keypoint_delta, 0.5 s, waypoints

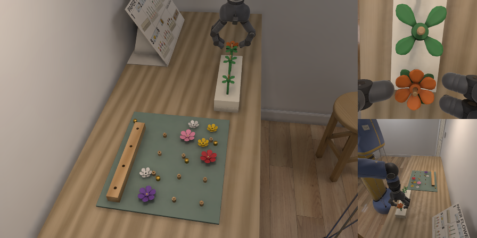R 169 684 1081, -2 100 0, -99 -2 17, 55, tips 0 -39 165, 15 39 167, -15 39 167. Base. Camera 817, -4 71 70, 100 6 0

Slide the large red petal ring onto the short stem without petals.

R497466484504501505493500496t500499501i500501500m500500499
